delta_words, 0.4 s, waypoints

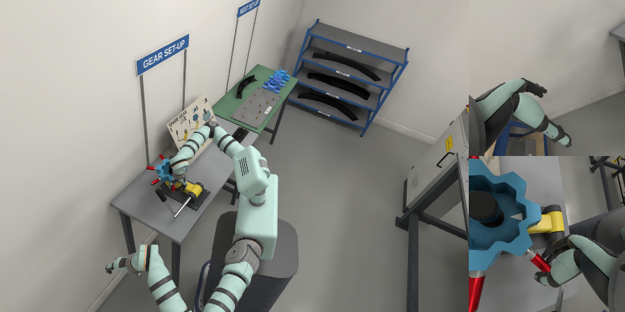R -128 1173 921, -56 82 -11, 80 58 17, 29, tips 10 20 104, 18 62 105, 3 62 105. L -228 1056 435, 0 100 0, 99 0 -12, 81, tips 13 10 103, 18 -89 104, 3 -89 105. Base. Camera 1301, 11 69 71, 99 -15 0

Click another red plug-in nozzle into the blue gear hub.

R left 2 up 4 near 35 tipaway 0 open 2t502497500i500500501m500500500 L right 0 B500500500
